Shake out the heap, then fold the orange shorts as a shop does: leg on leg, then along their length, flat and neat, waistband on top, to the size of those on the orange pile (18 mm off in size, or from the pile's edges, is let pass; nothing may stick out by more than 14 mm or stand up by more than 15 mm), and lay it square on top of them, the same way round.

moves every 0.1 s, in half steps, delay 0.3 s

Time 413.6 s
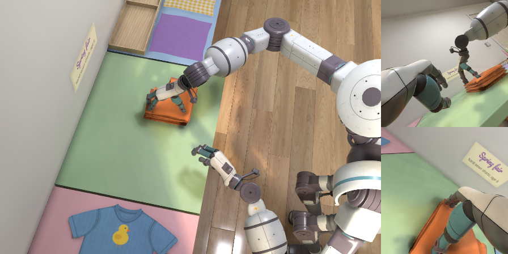C558 R493889514501600500400501508119t521486652i530630654m506630655e610843585 L529884455432553550542585468030t521467653i530417655m505416654e619907316

R501458502499498503500m501500500e500478504
R503462503m500500501
R508464507500498504500
R514464511501498506500
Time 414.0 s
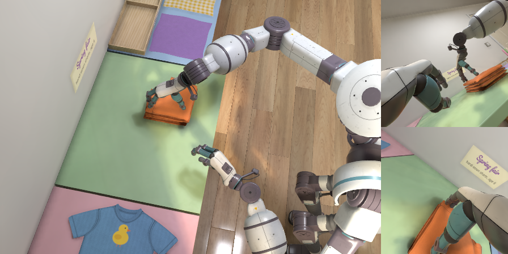C558 R493884514501600500400501508119t522486652i530630654m506630654e609841585 L529885455432553550543585468030t521467653i530417655m505416654e619907316

R519464518501496506500
R525466521500496504500
R529472524500498504500
R530478528500498504500
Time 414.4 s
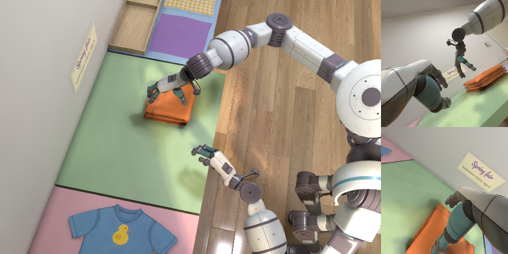C558 R495876516498600500400498506119t522486652i530630654m506630655e612838588 L529885455432553550542585468030t521467653i530417655m505416654e619907316

R530484528500498504500
R530486528500498504500
R529492524e538490524
R525496521501498502500
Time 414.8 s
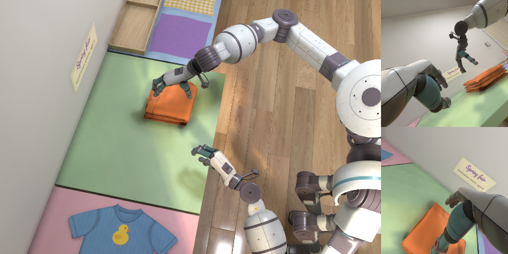C558 R500870520494600500400494504119t522486652i530630654m506630655e618836593 L529884455432553550542585468030t521467653i530417655m505416654e619907316

R515498513
hold
hold
hold
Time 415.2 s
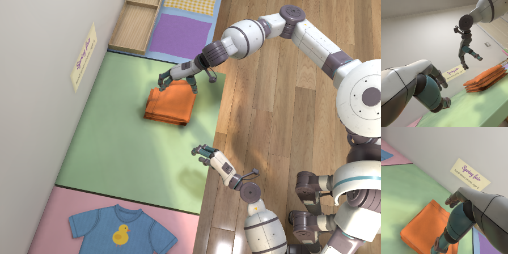C558 R505868525492600500400492503119t522486652i530630654m506630655e626835598 L529884455432553550542585468030t521467653i530417655m505416654e619907316

hold
R506498504499498503500 Lt500502500i500499500m500499500
R512496508 L499498498
R518496511 L500498496t500503500i500497500m500497500
